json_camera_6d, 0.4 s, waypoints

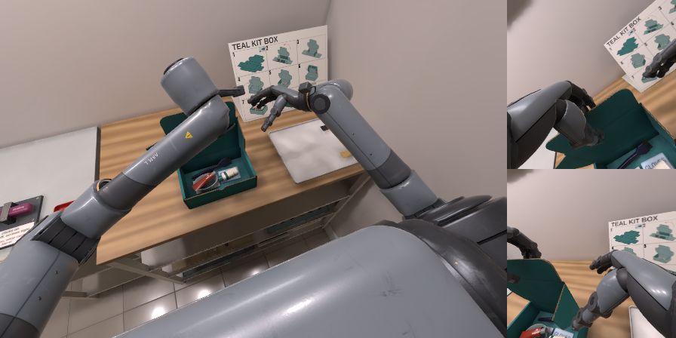R 17 -170 631, -73 53 44, -31 -82 48, 96, tips 17 -10 123, 29 101 125, 6 105 124, -18 103 121. L -138 -153 565, -5 42 91, 35 86 -38, 44, tips 17 -16 124, 26 -77 125, 6 -77 125, -15 -77 121. Base. Camera 1498, 0 -55 -84
{"right": {"position": [0.017, -0.170, 0.631], "rotation": [-0.610, -0.215, -0.763, -0.307, -0.823, 0.478], "gripper": 0.096, "thumb": [0.017, -0.010, 0.123], "index": [0.029, 0.101, 0.125], "middle": [0.006, 0.105, 0.124], "ring": [-0.018, 0.103, 0.121]}, "left": {"position": [-0.138, -0.153, 0.565], "rotation": [0.937, -0.295, 0.189, 0.346, 0.857, -0.381], "gripper": 0.044, "thumb": [0.017, -0.016, 0.124], "index": [0.026, -0.077, 0.125], "middle": [0.006, -0.077, 0.125], "ring": [-0.015, -0.077, 0.121]}, "base": [0.000, 0.000, 0.000]}

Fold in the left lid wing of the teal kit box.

{"right": {"position": [0.009, -0.173, 0.621], "rotation": [-0.735, -0.097, -0.671, -0.317, -0.826, 0.466], "gripper": 0.083, "thumb": [0.017, -0.002, 0.124], "index": [0.028, 0.096, 0.125], "middle": [0.006, 0.098, 0.124], "ring": [-0.017, 0.098, 0.121]}, "left": {"position": [-0.215, -0.132, 0.547], "rotation": [0.937, -0.295, 0.189, 0.347, 0.857, -0.381], "gripper": 0.044, "thumb": [0.017, -0.016, 0.124], "index": [0.027, -0.076, 0.125], "middle": [0.006, -0.077, 0.125], "ring": [-0.015, -0.077, 0.121]}, "base": [0.000, 0.000, 0.000]}
